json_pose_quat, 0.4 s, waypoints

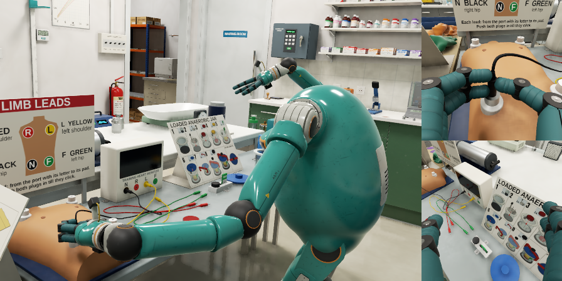R 388 -237 417, 70 51 -50, 59 -81 0, 126, tips 0 -75 146, 12 74 147, -12 74 147. L 441 660 128, 92 -33 -20, -34 -94 -4, 4, tips 0 12 130, 12 -8 130, -12 -10 132. Base. Camera -238 1319 558, 43 -88 -21, -89 -45 6
{"right": {"position": [0.388, -0.237, 0.417], "rotation": [0.156, -0.824, -0.267, -0.474], "gripper": 0.126, "thumb": [0.000, -0.075, 0.146], "index": [0.012, 0.074, 0.147], "middle": [-0.012, 0.074, 0.147]}, "left": {"position": [0.441, 0.660, 0.128], "rotation": [0.095, 0.760, -0.148, 0.625], "gripper": 0.004, "thumb": [0.000, 0.012, 0.130], "index": [0.012, -0.008, 0.130], "middle": [-0.012, -0.010, 0.132]}, "base": [0.000, 0.000, 0.000]}

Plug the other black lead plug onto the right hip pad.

{"right": {"position": [0.388, -0.236, 0.418]}, "left": {"position": [0.440, 0.661, 0.125], "rotation": [0.095, 0.762, -0.148, 0.623], "gripper": 0.021, "thumb": [0.000, 0.019, 0.130], "index": [0.012, -0.018, 0.131], "middle": [-0.012, -0.018, 0.131]}}
